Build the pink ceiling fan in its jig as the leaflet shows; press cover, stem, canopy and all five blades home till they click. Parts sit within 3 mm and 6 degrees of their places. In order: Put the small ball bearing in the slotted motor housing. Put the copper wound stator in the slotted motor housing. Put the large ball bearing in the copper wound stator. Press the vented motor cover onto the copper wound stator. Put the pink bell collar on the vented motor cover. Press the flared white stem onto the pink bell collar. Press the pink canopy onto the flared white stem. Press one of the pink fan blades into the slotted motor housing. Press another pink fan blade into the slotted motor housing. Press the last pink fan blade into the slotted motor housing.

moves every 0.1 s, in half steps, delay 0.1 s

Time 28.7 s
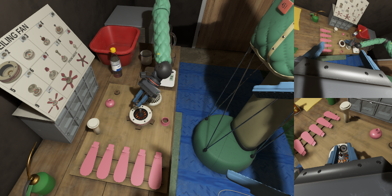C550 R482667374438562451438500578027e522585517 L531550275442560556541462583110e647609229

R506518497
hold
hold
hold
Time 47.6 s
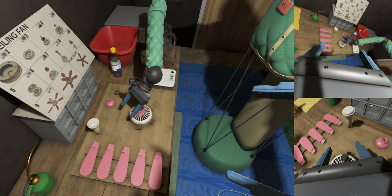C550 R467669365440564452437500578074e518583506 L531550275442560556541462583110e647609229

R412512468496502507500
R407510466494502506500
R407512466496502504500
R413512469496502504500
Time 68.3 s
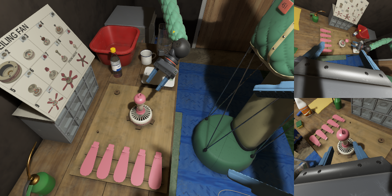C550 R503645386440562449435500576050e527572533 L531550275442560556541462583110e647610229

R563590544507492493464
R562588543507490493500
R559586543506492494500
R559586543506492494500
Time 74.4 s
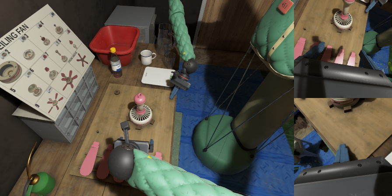C550 R531693406453571447425500566000e541598545 L486655318508578563600498490110e594583236

L505530483494506503500e489486503
L505524486494506503500e489488503
L503518489e492492503
L501512493499502501500e492496503
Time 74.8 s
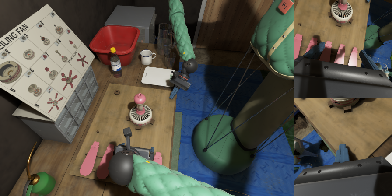C550 R531693406453571447425500566000e541598545 L487662314509580559599500485110e593580236

L503508497497502500500
hold
L501500501
hold
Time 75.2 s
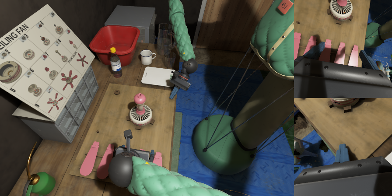C550 R531693406453571447425500566000e541598545 L487663313510581558599500484110e592579236

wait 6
L503524503500500500460
L503550503500500500460
L501576501500500500460
L500586503500500500462
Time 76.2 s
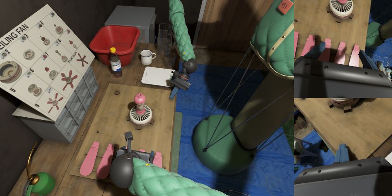C550 R531693406453571447425500566000e541598545 L487669313510581558599500484096e592582237

L501578504
L501552501
L501524501
hold
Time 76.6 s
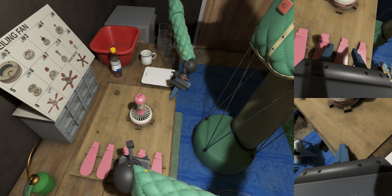C550 R531693406453571447425500566000e541598545 L487684313510581558599499484058e589589241

hold
hold
hold
L509518508e496502504
L514534514
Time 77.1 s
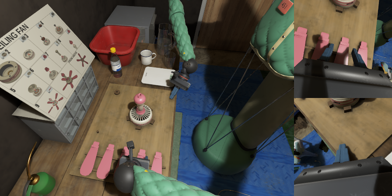C550 R531693406453571447425500566000e541598545 L487685313510581558599500484058e589590241

L513540512
L506532506
L501520501
hold
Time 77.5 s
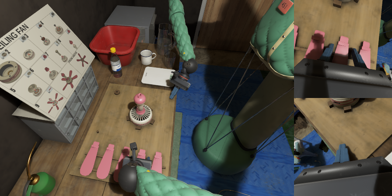C550 R531693406453571447425500566000e541598545 L489692315510581558599499484058e589592242

hold
L500500503500500500460
L500500503500500500460
L501500501500500500460
L501500501499500501460
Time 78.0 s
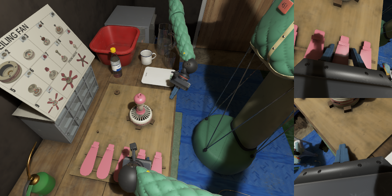C550 R531693406453571447425500566000e541598545 L489693315510581558599499484043e589593242

L501500501499500501490
L501500501500500500490
L501502501500500500490
hold
hold
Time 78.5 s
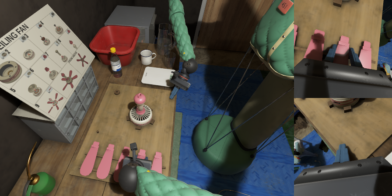C550 R531693406453571447425500566000e541598545 L489693315510581558599500484040e589593242

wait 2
L500474503
L503450508501498499500
L513446538501484496500
L528460572500468492500e512474484
L534480594501456487500
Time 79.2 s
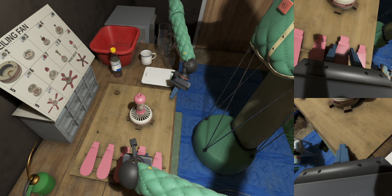C550 R531693406453571447425500566000e541598545 L490684319508581559599499489040e591589240

L534494600503448486500
L531506591504444484500
L527512582504444484500
L515528556504462490500
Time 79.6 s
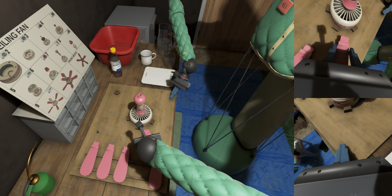C550 R531693406453570447425500566000e541598545 L497682339494580560596488526040e592586238

L506540534501480496500e480510515
L500532523500490497500
L493512519
hold
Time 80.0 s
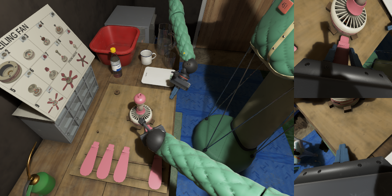C550 R531693406453571447425500566000e541598545 L499688347486580559588483544040e589588240

L499502504
hold
hold
hold
L497500506
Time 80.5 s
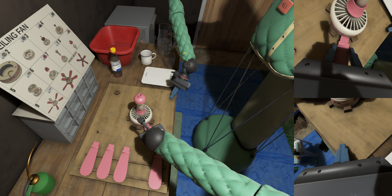C550 R531693406453571447425500566000e541598545 L498689349486580559588483544040e588588241

L497500511
L496502513
L497502511
hold
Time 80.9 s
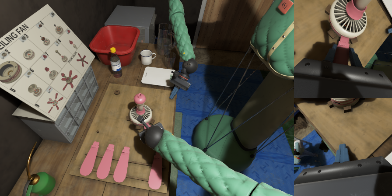C550 R531693406453570447425500566000e541598545 L497689351486580559588483544040e587588242

L500500503
hold
hold
L497500509
L495502514
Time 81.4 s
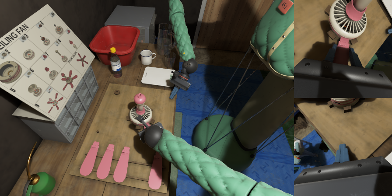C550 R531693406453571447425500566000e541598545 L497689351487580559588482544040e586589242

L493502516
L495502514
L497500509
hold
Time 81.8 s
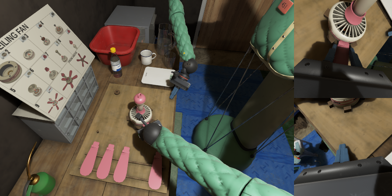C550 R531693406453571447425500566000e541598545 L496689354487580559588482544040e584589244

hold
L501500501500500500536
hold
hold
hold
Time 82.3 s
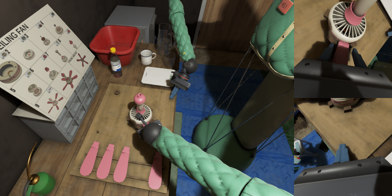C550 R531693406453571447425500566000e541598545 L496689354487580559588483544070e584589244

L501502499
L508504486493502496500
L518504470483504492500
L529504450471506486500
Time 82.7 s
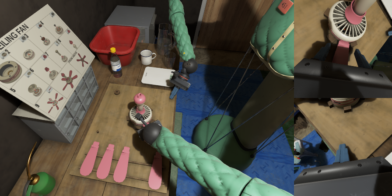C550 R531693406453570447425500566000e541598545 L496689353488581557588482544076e584588244

L537506433463506481500
L538504429459506480500e480450500
L538504429459508480500
L529508447469506484500
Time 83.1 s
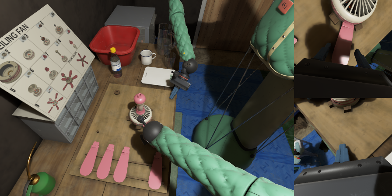C550 R531693406453570447425500566000e541598545 L503690340500593536588483544076e582580243

L519514469480504489500
L510510484
L504504496
hold
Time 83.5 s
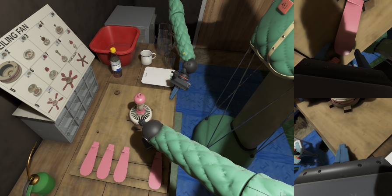C550 R531693406453571447425500566000e541598545 L507692332509597521588483544076e580576243

hold
L501500501500500500460
L501500501500500500460
L500500500500500500460
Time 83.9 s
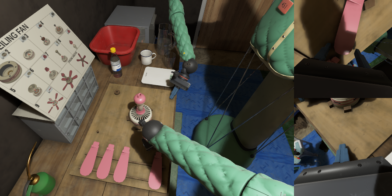C550 R531693406453571447425500566000e541598545 L507692332509597520588483544066e580576243

L500502500500500500460
L501502501500500500490
L501502501500500500490
L501502501500500500490
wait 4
L497496506
